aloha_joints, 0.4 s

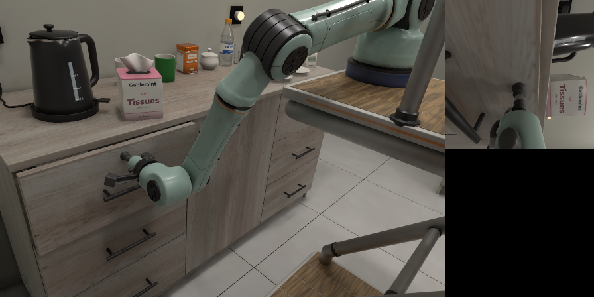R joints -84 96 -21 75 -90 67 75, 651 494 169, 100 0 -3, 3 14 99, 40. Camera -45 849 602, 61 -64 -47, -70 -71 7
[-1.466, 1.682, -0.374, 1.312, -1.579, 1.163, 1.309, 1.00]

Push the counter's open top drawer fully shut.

[-1.417, 1.699, -0.405, 1.263, -1.605, 1.127, 1.295, 1.00]
